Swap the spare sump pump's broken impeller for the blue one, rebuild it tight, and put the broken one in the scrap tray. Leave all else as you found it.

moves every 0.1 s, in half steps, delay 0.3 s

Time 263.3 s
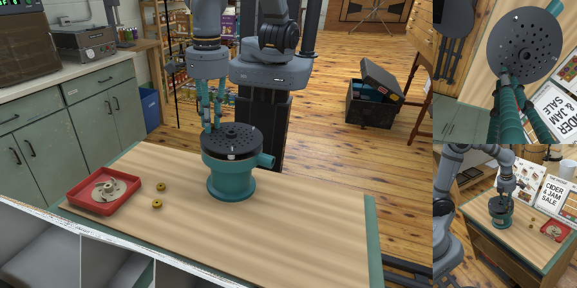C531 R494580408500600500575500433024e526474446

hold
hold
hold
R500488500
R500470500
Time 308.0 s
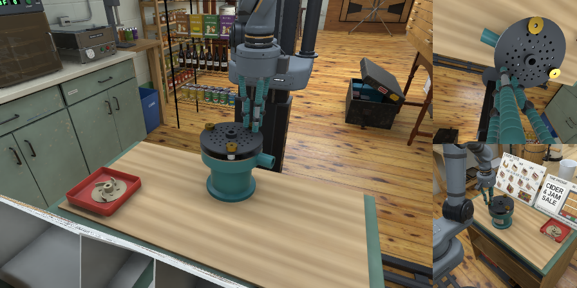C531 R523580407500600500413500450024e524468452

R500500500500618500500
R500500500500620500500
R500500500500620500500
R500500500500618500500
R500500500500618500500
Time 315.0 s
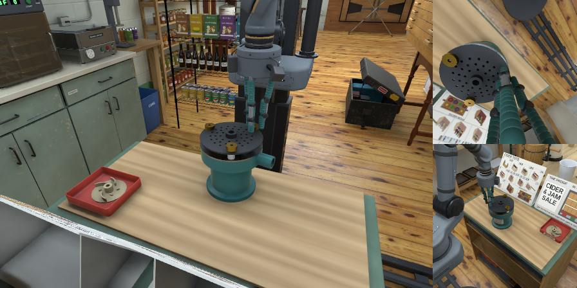C531 R524580407500600500555500584024e534468451

R500502500500620500500
R500502500500612500500
R500502500500570498500
hold
hold
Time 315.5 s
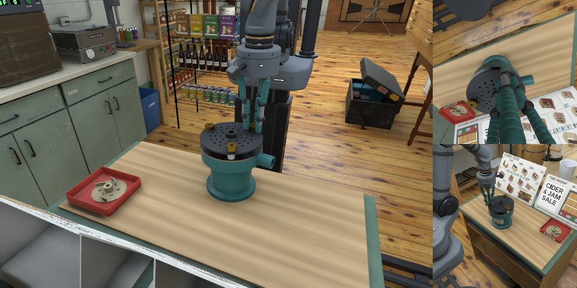C531 R524580407500600500599500488024e538469450

hold
R500500502500496500510
R500500502500484500509
R500500502500444500500
R498500500500404500500
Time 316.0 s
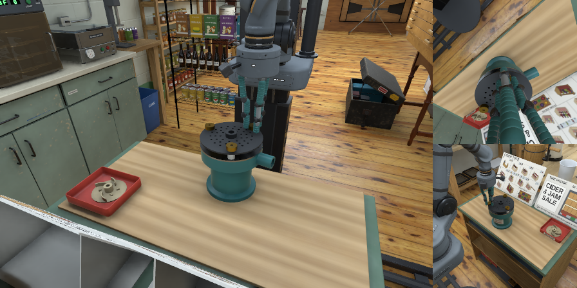C531 R524580407500600500595500468024e539469450

R498500498500384500500
R500500500500380500500
R502500500500380500500
R500500500500382500500
R500500500500382500500
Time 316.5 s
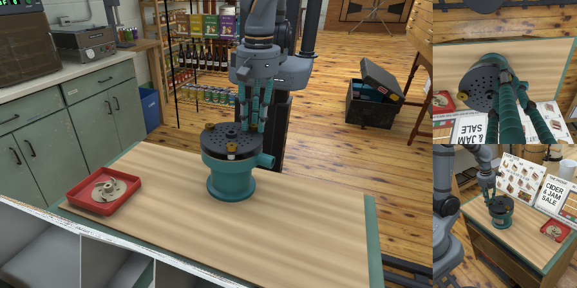C531 R523580407500600500592500539033e537468450

R500500500500382500500
R500500500500382498500
R500500500500380498500
R500500500500380500500
R500500500500382500500
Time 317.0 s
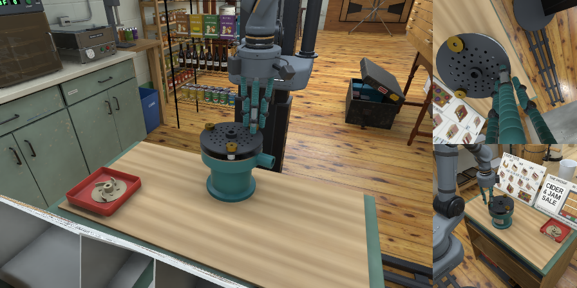C531 R523580407499600500506500600033e534468451

R500500500500382498500
R498500500500382498500
R498500500500382500500
R500500500500382500500
R502500500500380498500
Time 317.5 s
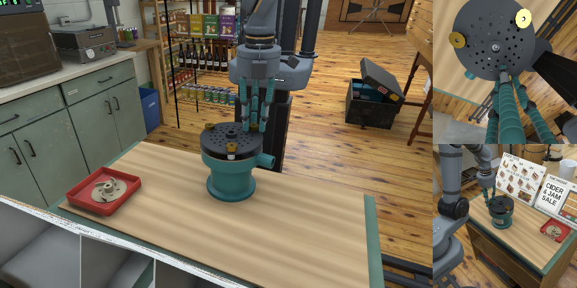C531 R523580407500600500413500549033e529468451

R500500500500380498500
R500500500500382500500
R500500500500382500500
R500500500500382500500
R500500500500390500500
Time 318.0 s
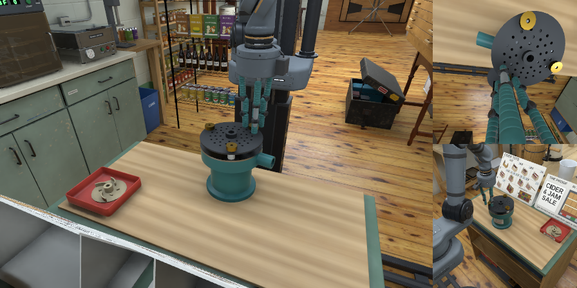C531 R523580407500600500417500444033e525468452

R500500500500430500500
R500500500500474498500
hold
hold
R500500500500504500484
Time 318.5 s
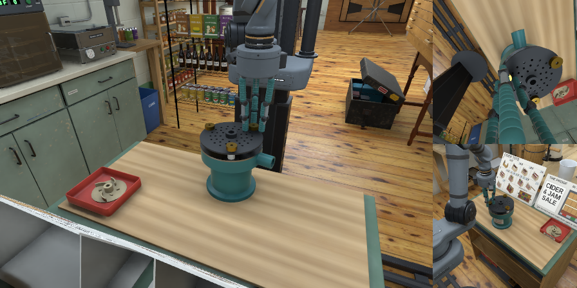C531 R523580407499600500488500401033e522469453

R500500500500516500500
R500500500500554500500
R500500500500596500500
R500500502500616500500
R500500502500618500500
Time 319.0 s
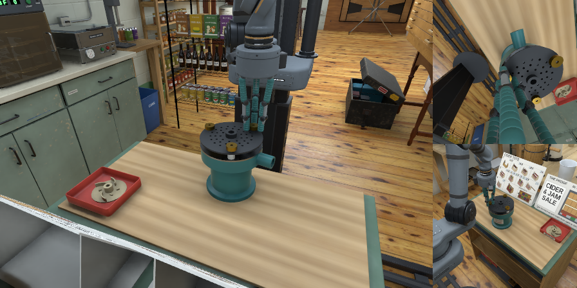C531 R524580407500600500480500402026e522469452

R500500502502620500500
R500500502502620500490
R500500502502620500500
R500500502500618498500
R500500502500618498500
